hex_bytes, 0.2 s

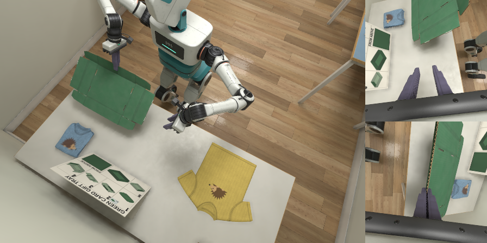R -347 917 679, -18 93 -31, -46 -36 -82, 2. L -49 913 345, -49 86 14, 43 9 90, 35. Base. Camera 1196, 2 93 36, 100 -3 0

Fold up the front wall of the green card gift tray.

81F81E8048347569AFFFE800800800800800800B91800800800
